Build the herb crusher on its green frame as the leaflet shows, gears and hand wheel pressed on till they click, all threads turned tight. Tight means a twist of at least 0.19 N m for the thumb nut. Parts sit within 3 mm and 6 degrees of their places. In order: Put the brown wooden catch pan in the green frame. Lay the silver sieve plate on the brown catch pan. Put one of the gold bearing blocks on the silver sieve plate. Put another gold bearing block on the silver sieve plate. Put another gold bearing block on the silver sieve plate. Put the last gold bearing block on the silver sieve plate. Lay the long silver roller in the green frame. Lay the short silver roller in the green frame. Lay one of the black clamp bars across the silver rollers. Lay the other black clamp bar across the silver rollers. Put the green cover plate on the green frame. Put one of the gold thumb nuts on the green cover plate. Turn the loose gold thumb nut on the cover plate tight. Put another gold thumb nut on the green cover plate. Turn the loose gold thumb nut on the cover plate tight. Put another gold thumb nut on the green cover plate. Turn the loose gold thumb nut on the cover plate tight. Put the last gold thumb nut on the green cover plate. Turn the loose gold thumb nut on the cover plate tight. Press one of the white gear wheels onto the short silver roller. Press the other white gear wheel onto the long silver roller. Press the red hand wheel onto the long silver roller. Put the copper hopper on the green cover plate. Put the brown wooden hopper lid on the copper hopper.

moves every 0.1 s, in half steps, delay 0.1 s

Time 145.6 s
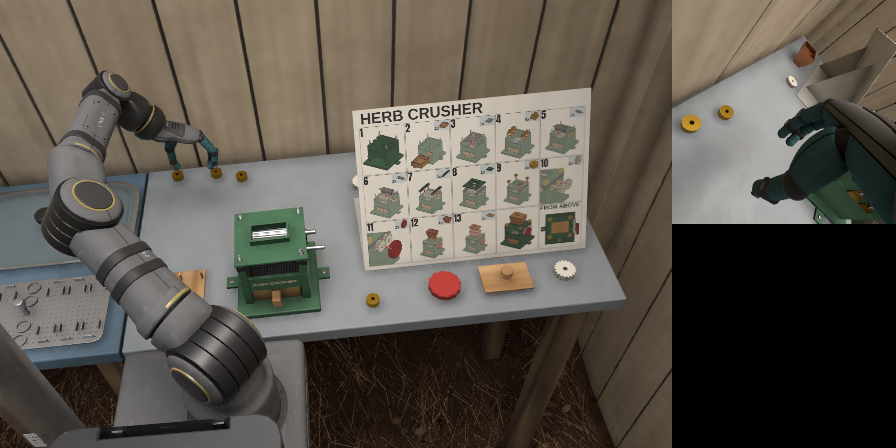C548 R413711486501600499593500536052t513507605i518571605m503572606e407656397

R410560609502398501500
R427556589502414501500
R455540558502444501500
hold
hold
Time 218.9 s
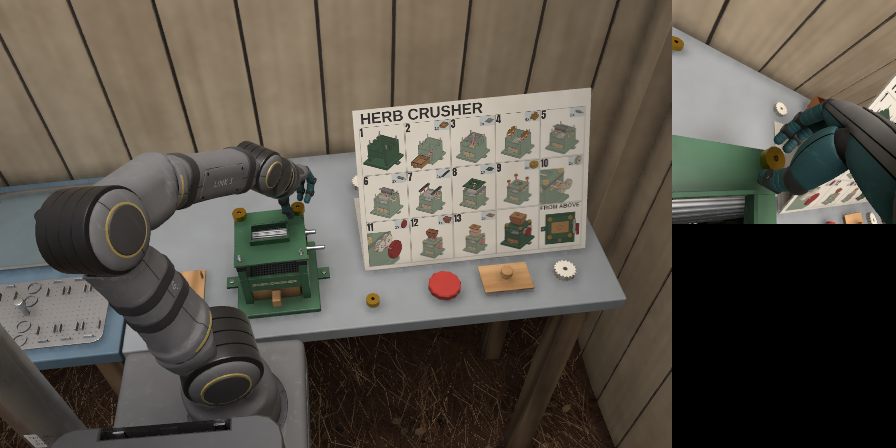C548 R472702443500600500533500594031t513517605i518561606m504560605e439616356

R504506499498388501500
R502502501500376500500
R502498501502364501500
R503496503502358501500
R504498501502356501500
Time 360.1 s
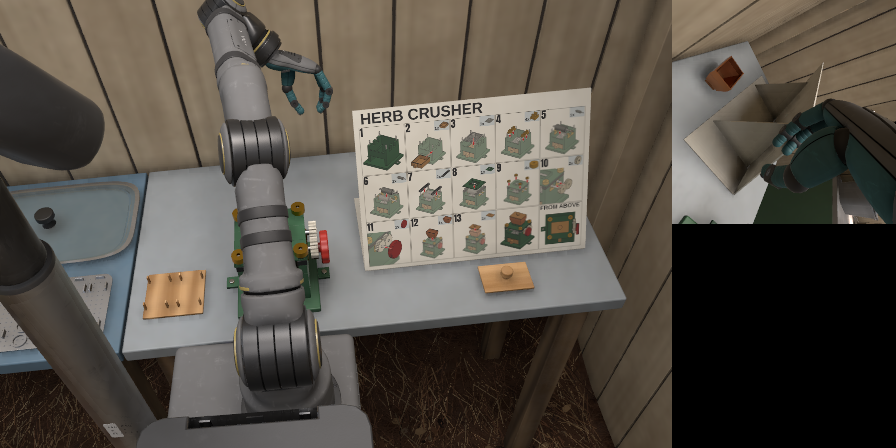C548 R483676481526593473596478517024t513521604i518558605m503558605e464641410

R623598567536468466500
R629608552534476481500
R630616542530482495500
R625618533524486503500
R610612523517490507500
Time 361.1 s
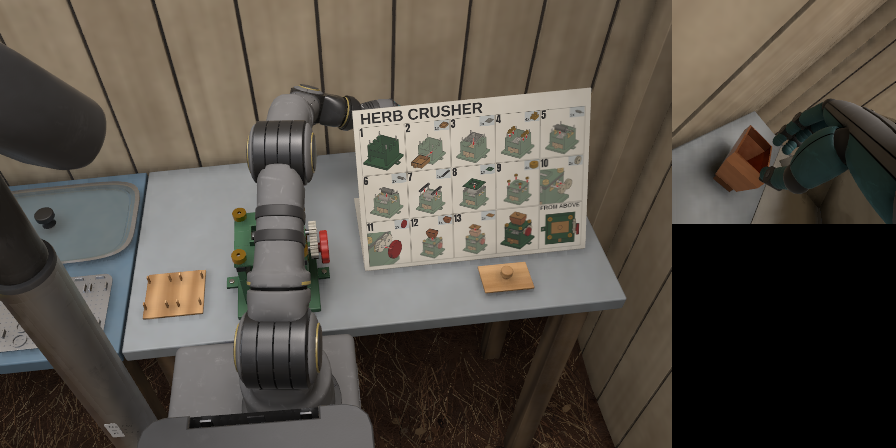C548 R520710498545589510585454525026t512520605i518558605m503559605e475645414

hold
hold
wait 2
R504498499
hold
hold
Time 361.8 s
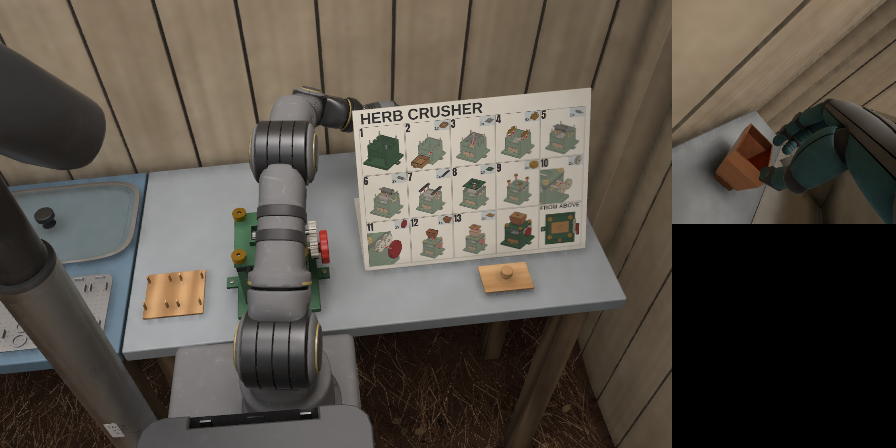C548 R520710498544589510585455525026t512520605i518558605m503559605e475645414

hold
hold
R511524503502500501500
R521546506
R530562508
R530562508
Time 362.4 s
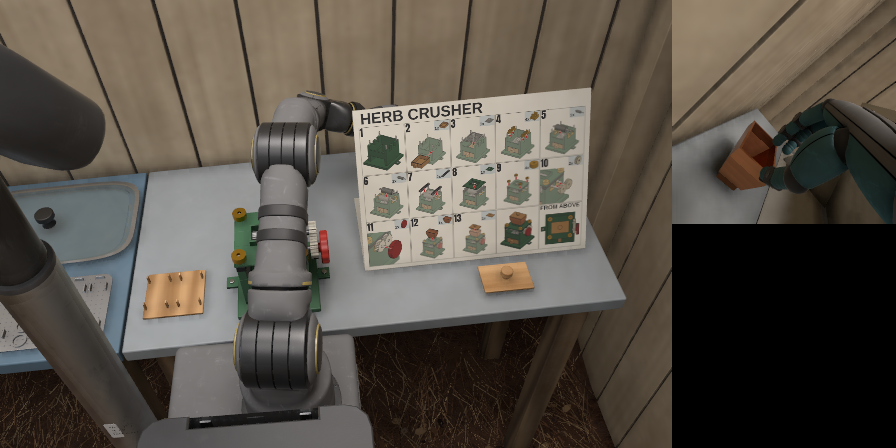C548 R523716499544589511586455525026t512520605i518558605m503559605e476648416

R525550507
R518538505
R511522503
hold
hold
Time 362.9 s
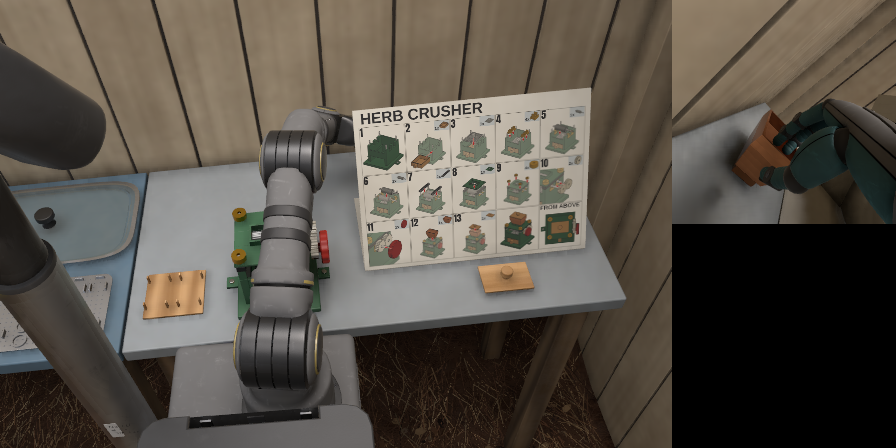C548 R527723500544589511586455525026t512520605i518558605m503559605e477653418

hold
Rt500504500i500497500m500497500
Rt500506500i500495500m500495500
R501500502t500506500i499495500m500495500
Rt500505500i499494500m500495500
Rt500505500i500494500m500495500
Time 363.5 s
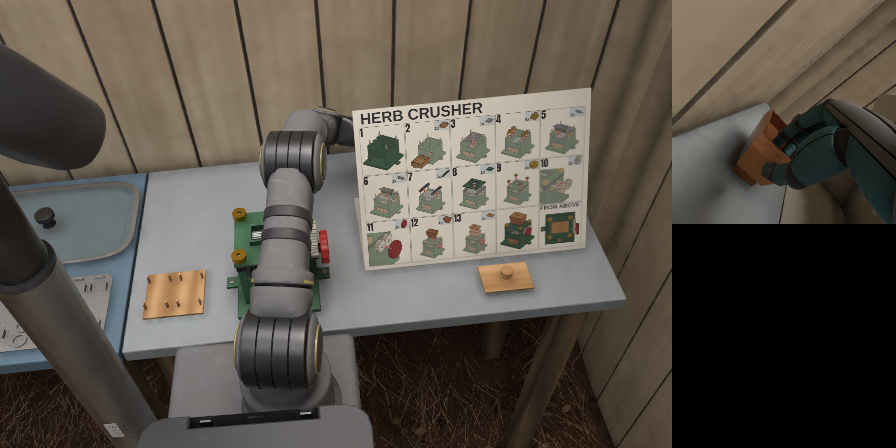C548 R527723500544589511586455525014t513526605i517552606m503553605e477654418

R502500499t500505500i500494500m500495500
Rt500505500i500494500m500494500
Rt500505500i500494500m500494500
Rt500505500i500494500m500494500
Rt500502499i500497499m500498499
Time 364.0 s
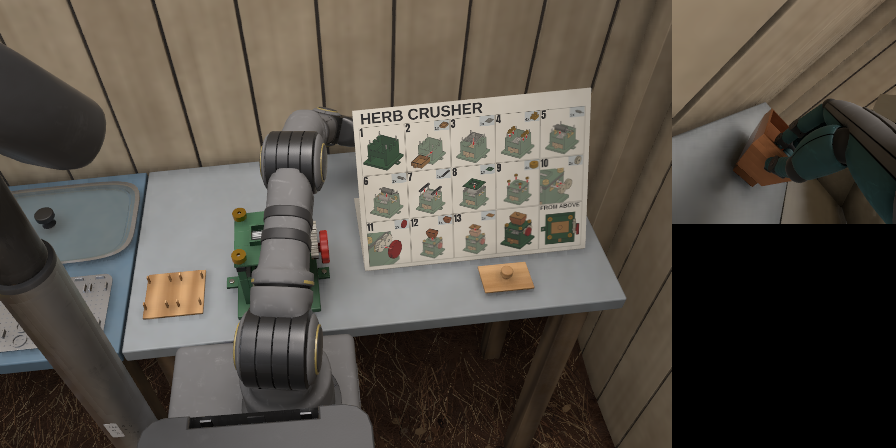C548 R527723500544589511586455525002t513531605i518546606m503546606e477654418

Rt501511496i499492496m500497498
Rt502521490i499486493m501495496
Rt504529485i499485491m501493496
R500498500t505528486i498488493
Ri496486493m500489495
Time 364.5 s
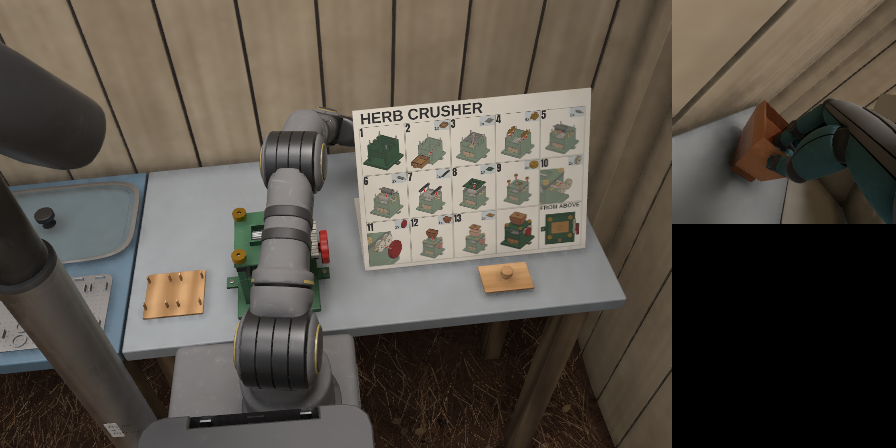C548 R527723500544589511586455525000t512535603i518543605m504547605e477654418

Rt505524489i498483492
R498496501
hold
hold
hold
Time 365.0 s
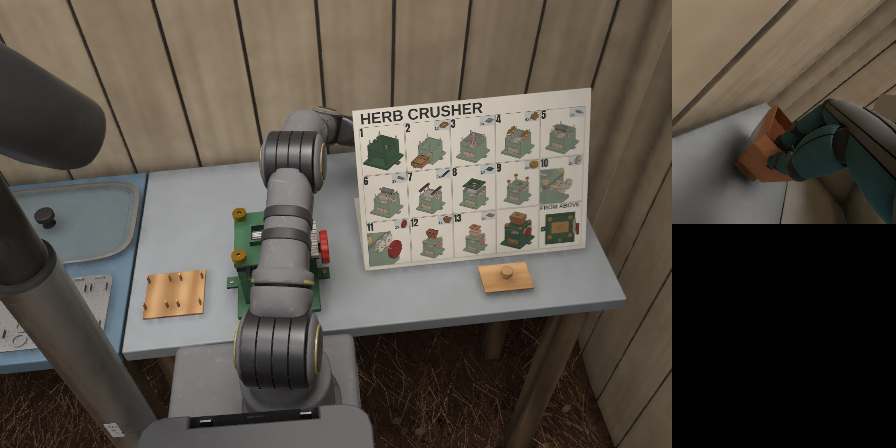C548 R527723500544589511586455525000t512534604i517544606m502545605e477654418

hold
R498492499
R495486497
R491478497
R488476495
R486472496
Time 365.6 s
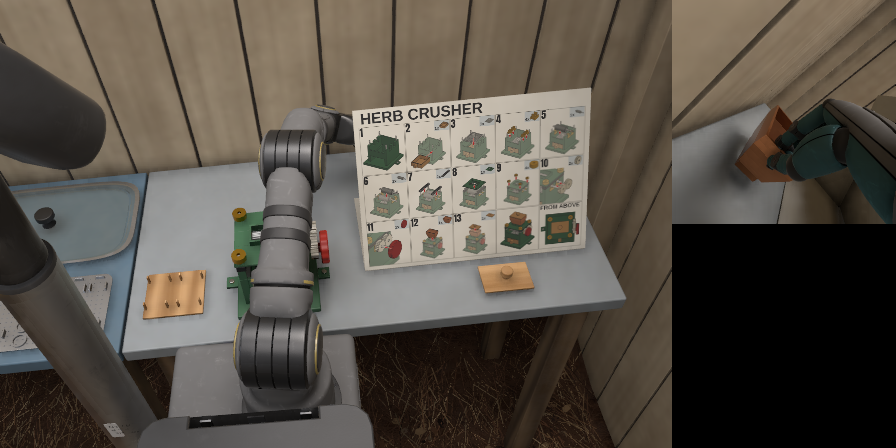C548 R526721500544589511586455525000t512534604i517544606m502544605e477652417

R489474497
R493480498
hold
hold
hold
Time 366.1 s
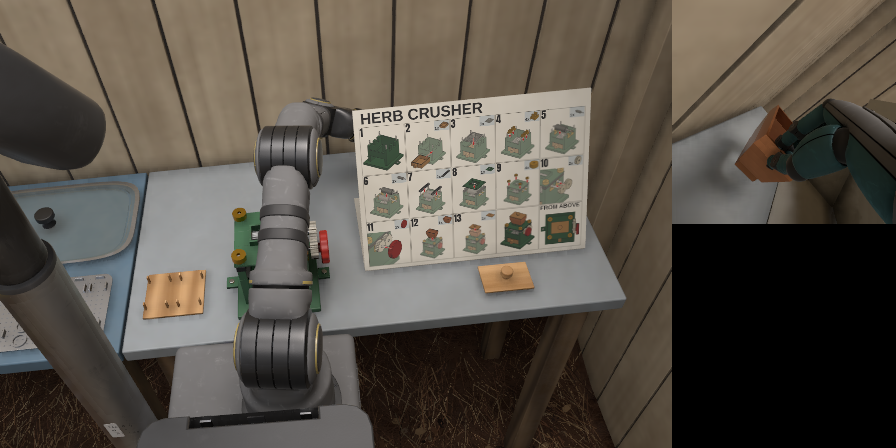C548 R524717499544589511586455525000t512534604i517544606m502544605e476649416

hold
hold
R500500500
Rt504525488i499481491
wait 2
R465488490
R430476476501500502500
R395460463
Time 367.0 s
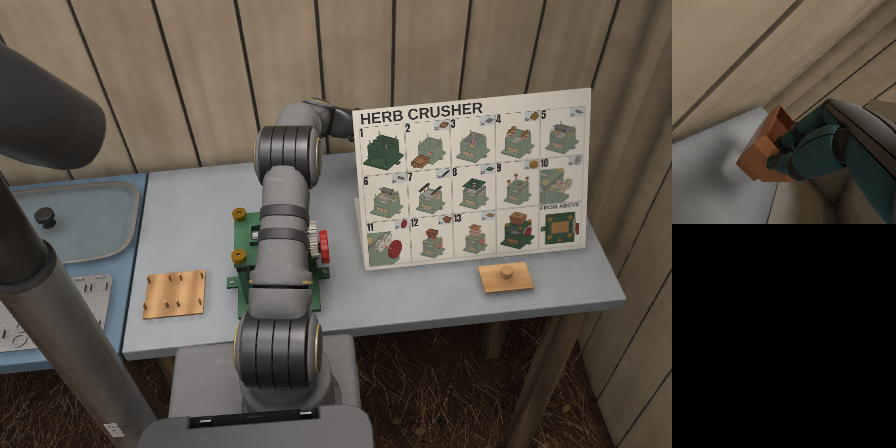C548 R521717499544589511586455525000t512534604i517543606m502544605e474647415

R382452455499500504500e465444461
R377446448e466444456
R378444443499502504500
R380442436499502504500
R383442433497504505500
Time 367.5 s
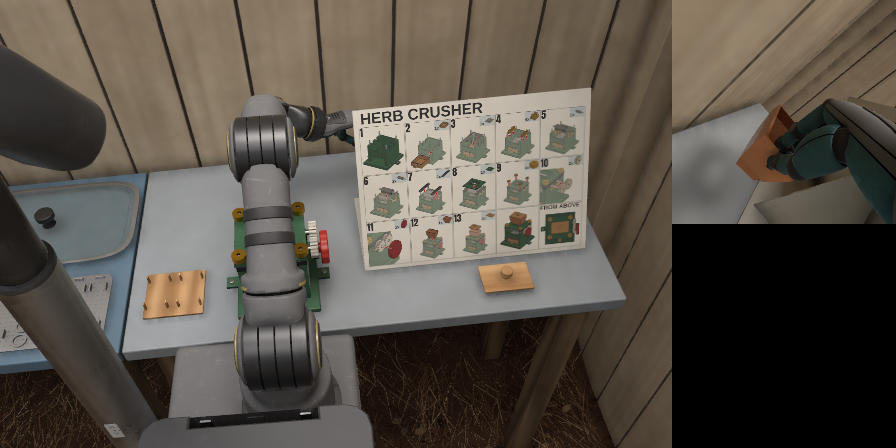C548 R497707489541590511587457525000t512534604i517543606m502544605e467636406

R388442428497504505500
R390444423497506503500
R394444415497506503500
R399446410495506504500
R404446404495508506500
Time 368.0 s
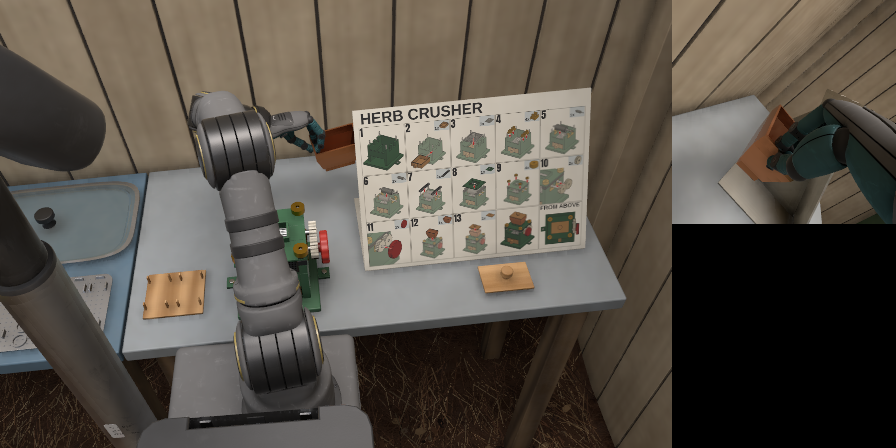C548 R474696474539592509589460523000t512534604i517543606m502544605e461627395

R410448398495510506500
R418452389495510504500
R426456382495512504500
R437464375494514502500
R446472372494514502500
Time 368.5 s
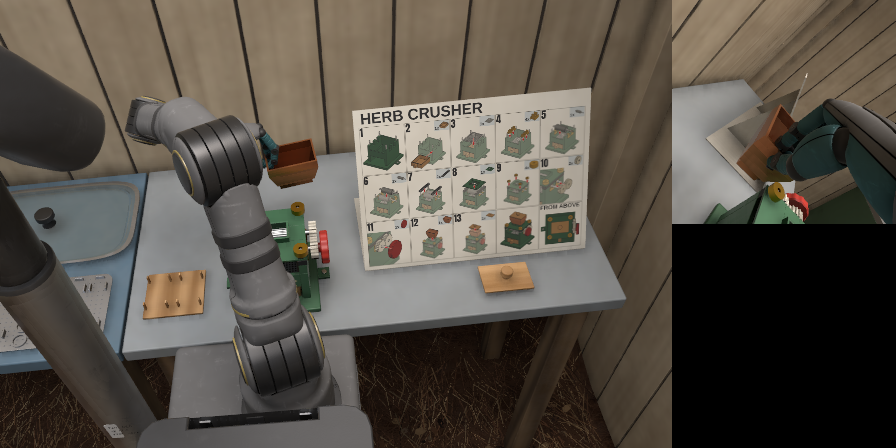C548 R457686452536593505591463518000t512534604i517543606m502544605e460621383

R463490380492514502500
R478506394494512502500
R491514430
R497510463
hold
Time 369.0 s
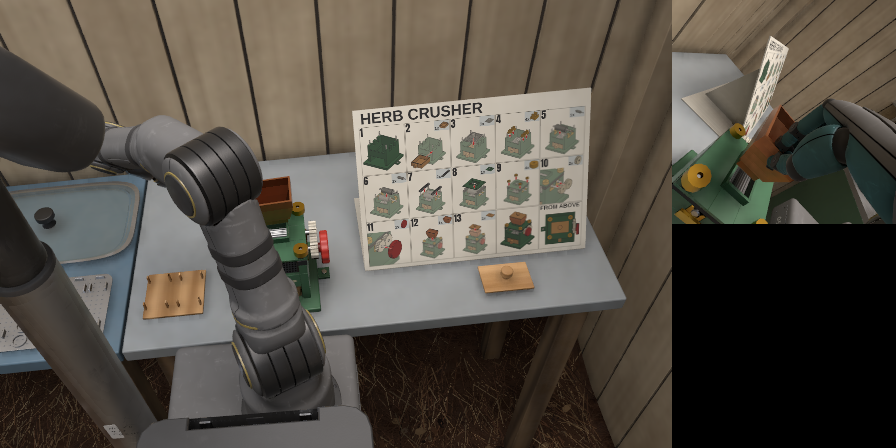C548 R450686430536593500593465512000t512534604i517543606m502544605e461618375

R501500498498502501500
hold
hold
R495510510482502495500
R491518517469502489500
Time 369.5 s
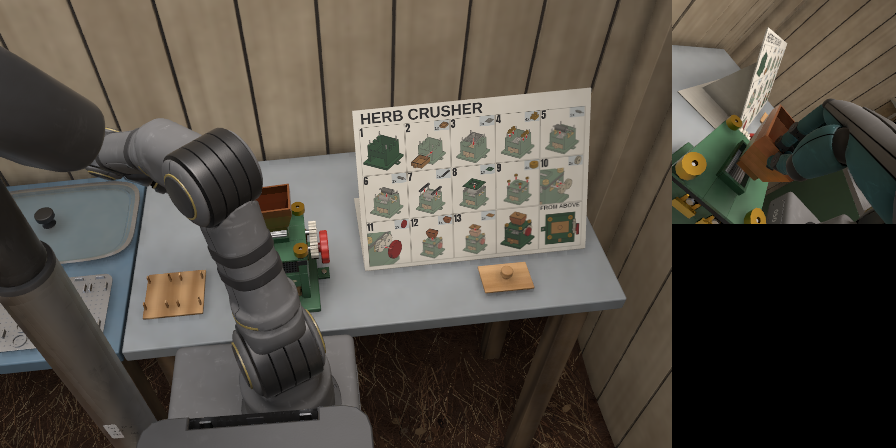C548 R450686429535594499593465512000t512534604i517543606m502544605e460618376

R489520520469502489500
hold
R499508504
R502508499
R501510502t503525487i499481490
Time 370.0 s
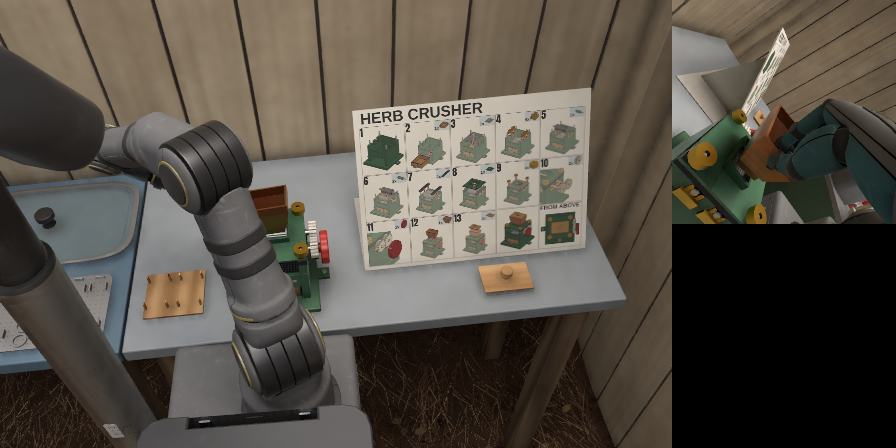C548 R449689431540590485591462516000t512534604i517543606m502544605e457621383

R499506502
R495502506
R495500506
R499498502505500503500
R503498497511500507500
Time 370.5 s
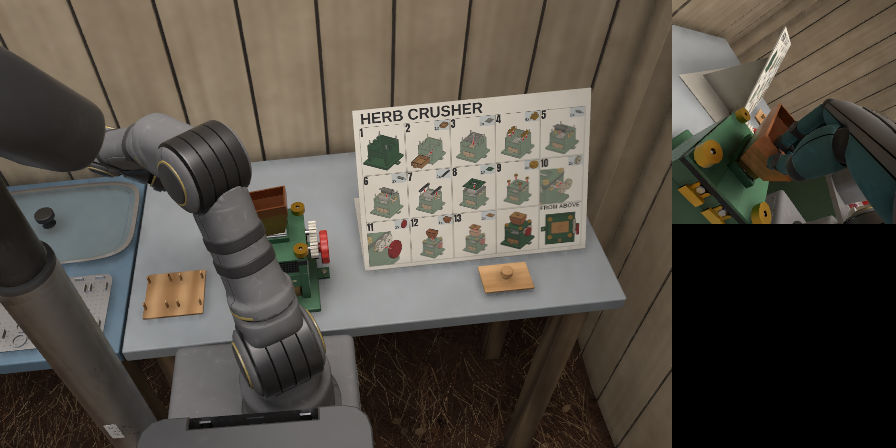C548 R448690432540590485591462516000t512534604i518543606m502544605e456622384

R508498491516498512500
R510500486519498513500
R510502486519498513500
R511506488516500512500
R508508493
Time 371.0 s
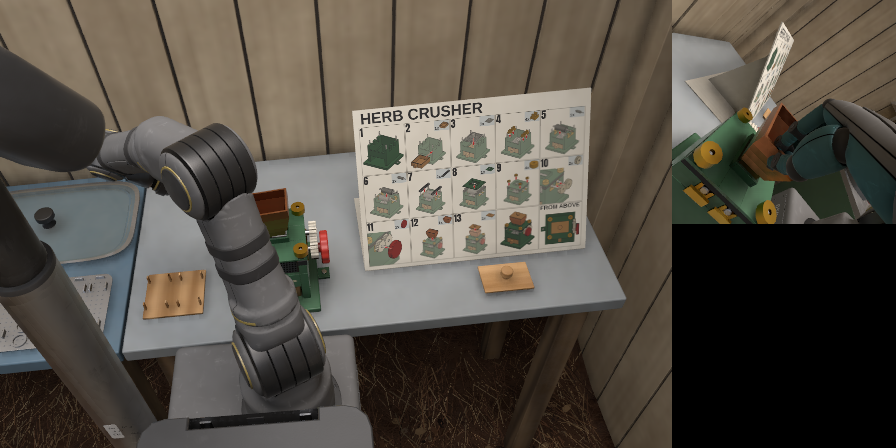C548 R449690430533594496594467513000t512534604i518543606m502544605e460619377

R506510498
hold
hold
hold
hold
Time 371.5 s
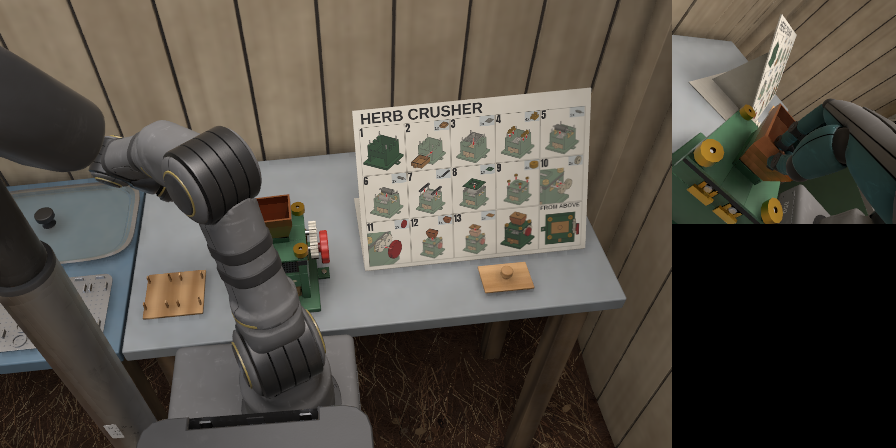C548 R450692430531595498594469512000t512534604i518543606m502544605e460618376

Rt501513495i499490496m501496498
R500500500t499500500i500499500m500499500
Rt500499500i500501500m500501500
Rt500499500i500501500m500502500
R502500501t500499499i500502499m500502499
Rt500498499i500502499m500503499
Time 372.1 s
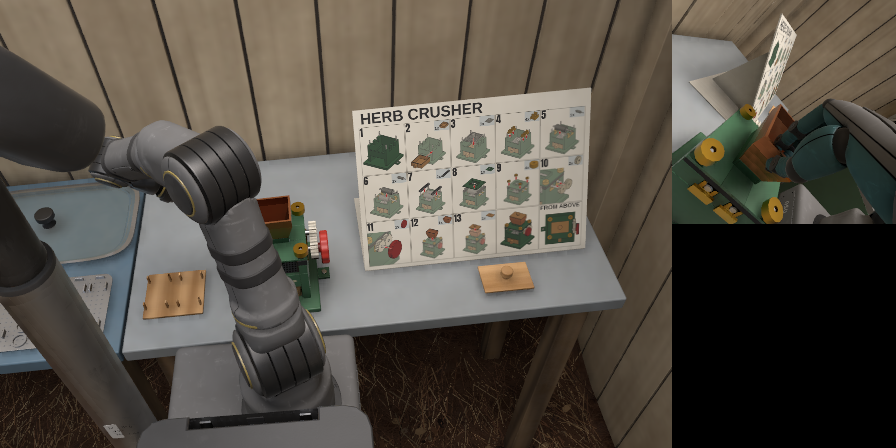C548 R449692430531595498594469512003t512531604i518546606m502547605e460618377

Rt501492500i500510499m500509500
Rt501487500i500516499m501513500
Rt501483501i500518500m501517501
Rt500483500i500516500m501516500
Rt500489500m501511500
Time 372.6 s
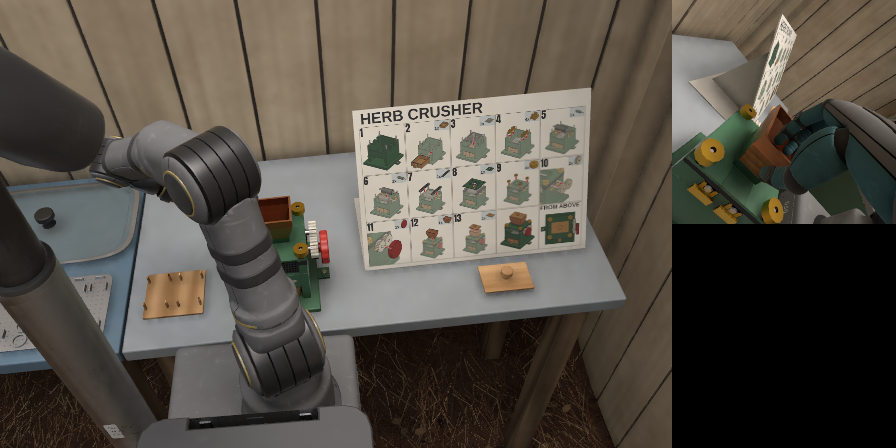C548 R450692430531595498594469512037t513515605i518564605m503564605e460618377

hold
hold
hold
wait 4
R502484501
R502456501
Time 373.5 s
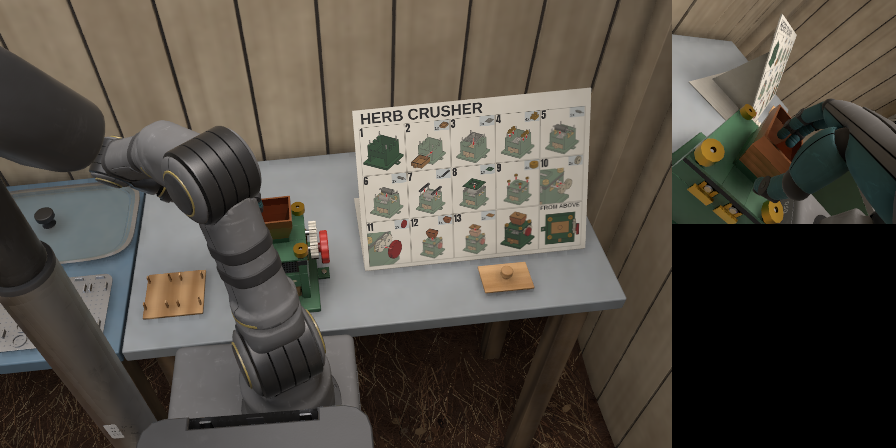C548 R450692430531595498594469512048t512509604i518569605m503569605e460618376

R513432502500502500500
R533422505498506501500
R563434508494510502500
R595456510492514500500
R621482511490518501500
